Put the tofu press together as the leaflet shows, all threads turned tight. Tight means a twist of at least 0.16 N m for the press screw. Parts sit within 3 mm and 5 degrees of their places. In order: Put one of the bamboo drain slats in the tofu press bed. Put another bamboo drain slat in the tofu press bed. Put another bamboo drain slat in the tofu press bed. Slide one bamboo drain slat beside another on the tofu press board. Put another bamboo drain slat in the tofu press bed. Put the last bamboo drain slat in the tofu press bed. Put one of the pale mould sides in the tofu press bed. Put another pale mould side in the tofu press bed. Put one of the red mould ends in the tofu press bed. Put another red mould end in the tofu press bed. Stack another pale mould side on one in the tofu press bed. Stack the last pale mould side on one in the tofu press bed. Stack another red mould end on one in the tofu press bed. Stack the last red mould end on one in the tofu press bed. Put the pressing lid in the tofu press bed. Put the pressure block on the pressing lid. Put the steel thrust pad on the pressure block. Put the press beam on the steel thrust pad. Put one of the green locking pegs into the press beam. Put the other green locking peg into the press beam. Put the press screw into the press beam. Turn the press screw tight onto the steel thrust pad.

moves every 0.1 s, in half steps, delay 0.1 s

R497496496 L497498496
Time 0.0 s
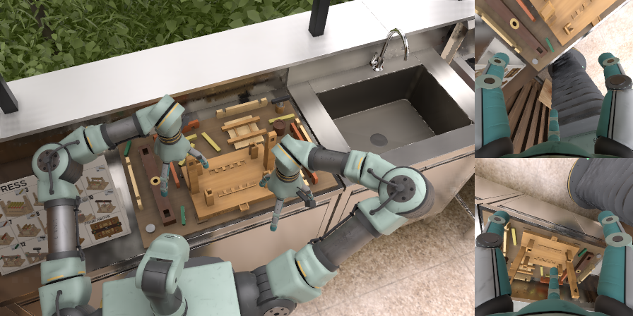C555 R534766396500600500402500482142t500418647i571541647m429541647e586683354 L460753416500600500598500517142t500582647i571459647m429459647e397709389

R497484496 L499498494
R497466496 L498498490
R498448498 L500498488
R499440496
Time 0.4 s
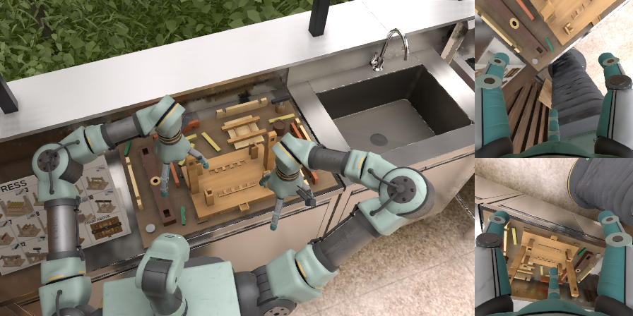C555 R534764396500600500402500482142t500418647i571541647m429541647e586683354 L460753416500600500598500517142t500582647i571459647m429459647e397709389

R497448496
hold
hold
L498498498
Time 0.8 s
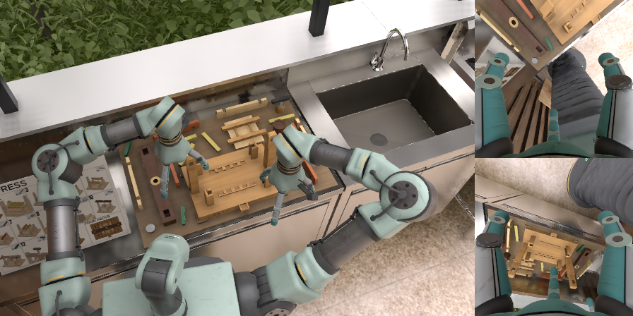C555 R534756396500600500402500482142t500418647i571541647m429541647e585680350 L460753415500600500598500518142t500582647i571459647m429459647e396709389

R500496498
hold
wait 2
R497496496 L497496496
R497494494 L497494494
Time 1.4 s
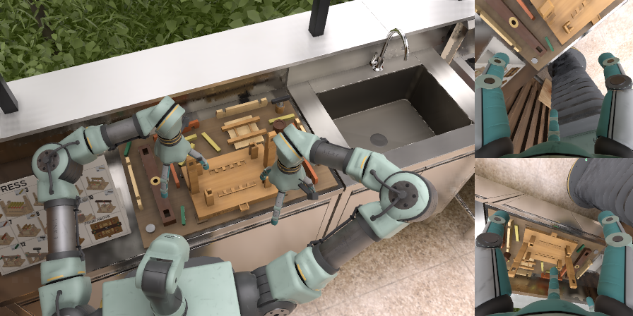C555 R534756396500600500402500482142t500418647i571541647m429541647e585680350 L460753415500600500598500517142t500582647i571459647m429459647e396709389

hold
hold
L497496494
hold
hold
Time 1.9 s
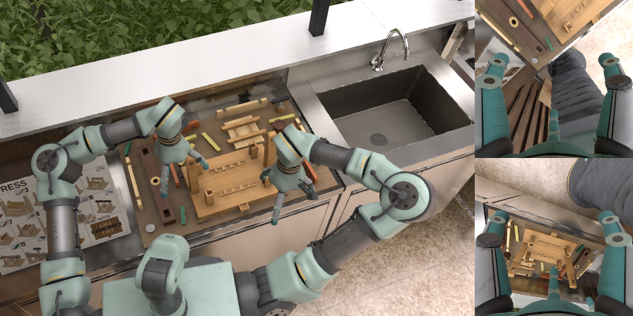C555 R534756396500600500402500482142t500418647i571541647m429541647e585679350 L460753415500600500598500517142t500582647i571459647m429459647e396709389

hold
B501499499
B505493495
B511484489
B517473483
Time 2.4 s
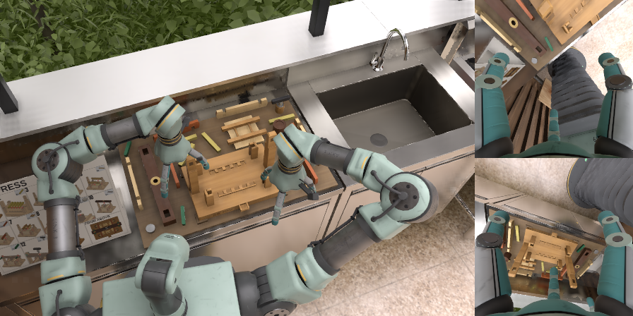C555 R535755396500600500401500483142t500418647i571541647m429541647e586679350 L461752415500600500599500517142t500582647i571459647m429459647e397709390

B523464477
B528455471
B533448466
B536443463
